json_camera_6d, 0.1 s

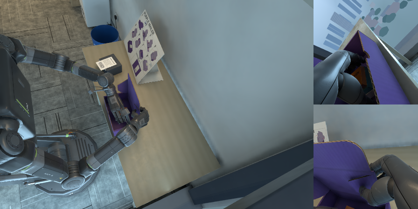R -105 30 1031, -36 -35 86, 93 -23 29, 7, tips 15 37 123, 22 59 125, 5 59 124, -13 60 122, -27 59 109. L -234 59 1161, 13 59 80, -33 -73 59, 96, tips 15 12 123, 21 -105 124, 3 -105 125, -13 -106 122, -28 -104 103. Base. Camera 1862, 14 -50 -86
{"right": {"position": [-0.105, 0.030, 1.031], "rotation": [-0.099, -0.906, -0.411, 0.927, -0.234, 0.293], "gripper": 0.007, "thumb": [0.015, 0.037, 0.123], "index": [0.022, 0.059, 0.125], "middle": [0.005, 0.059, 0.124], "ring": [-0.013, 0.060, 0.122], "little": [-0.027, 0.059, 0.109]}, "left": {"position": [-0.234, 0.059, 1.161], "rotation": [-0.933, 0.345, -0.101, -0.335, -0.731, 0.595], "gripper": 0.096, "thumb": [0.015, 0.012, 0.123], "index": [0.021, -0.105, 0.124], "middle": [0.003, -0.105, 0.125], "ring": [-0.013, -0.106, 0.122], "little": [-0.028, -0.104, 0.103]}, "base": [0.000, 0.000, 0.000]}

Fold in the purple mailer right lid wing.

{"right": {"position": [-0.108, 0.033, 1.031], "rotation": [-0.097, -0.908, -0.408, 0.927, -0.232, 0.296], "gripper": 0.010, "thumb": [0.015, 0.035, 0.123], "index": [0.022, 0.062, 0.125], "middle": [0.005, 0.062, 0.124], "ring": [-0.013, 0.063, 0.122], "little": [-0.027, 0.062, 0.109]}, "left": {"position": [-0.238, 0.066, 1.175], "rotation": [-0.936, 0.336, -0.108, -0.326, -0.703, 0.632], "gripper": 0.087, "thumb": [0.017, 0.001, 0.126], "index": [0.021, -0.105, 0.124], "middle": [0.004, -0.105, 0.125], "ring": [-0.013, -0.105, 0.122], "little": [-0.028, -0.104, 0.102]}, "base": [0.000, 0.000, 0.000]}
